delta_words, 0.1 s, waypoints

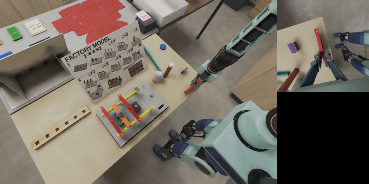R 421 689 361, -1 100 0, 63 0 -77, 11. Base. Camera 741, 10 92 39, 99 -10 0

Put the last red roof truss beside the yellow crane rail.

R up 11 tipaway 0 close 11
